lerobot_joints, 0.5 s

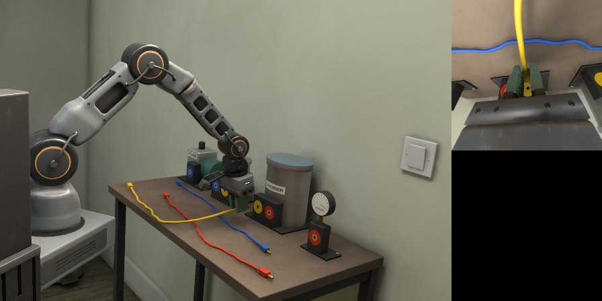R joints 41 38 97 2 33 -11, 453 -341 58, 17 -12 -98, 54 84 -1, 15. Torso joints 546. Base. Camera -789 -758 530, 91 35 -23, 37 -93 8
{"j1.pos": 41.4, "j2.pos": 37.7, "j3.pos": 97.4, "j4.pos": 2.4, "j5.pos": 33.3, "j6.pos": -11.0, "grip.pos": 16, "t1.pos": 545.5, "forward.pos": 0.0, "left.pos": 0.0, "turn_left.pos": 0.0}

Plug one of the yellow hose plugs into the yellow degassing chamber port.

{"j1.pos": 42.0, "j2.pos": 42.0, "j3.pos": 89.6, "j4.pos": 3.0, "j5.pos": 36.8, "j6.pos": -11.3, "grip.pos": 0, "t1.pos": 545.5, "forward.pos": 0.3, "left.pos": 0.0, "turn_left.pos": 0.0}
